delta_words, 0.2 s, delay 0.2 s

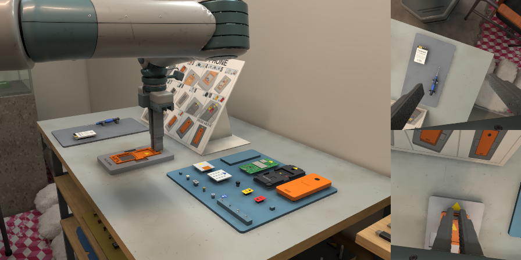R -110 370 925, 0 100 0, 55 0 -84, 11. L -454 144 1175, 0 100 0, -87 0 50, 128. Base. Camera 402, 0 33 94, 100 0 0

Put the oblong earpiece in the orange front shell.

R right 0 open 7 L right 0 tipaway 0 B500500500
